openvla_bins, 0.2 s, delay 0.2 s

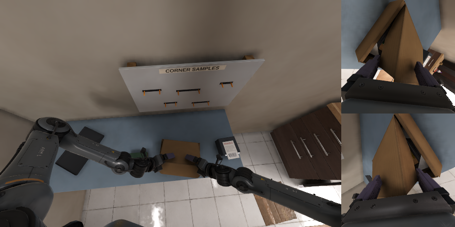R 129 289 722, -52 5 85, 61 72 33, 94. L -24 276 728, 59 13 80, 68 -62 -40, 94. Base. Head 15 63. Camera 915, 0 -45 -89

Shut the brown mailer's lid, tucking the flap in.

134 124 125 127 147 93 254 124 124 126 133 109 162 254 128 128 128 128 128
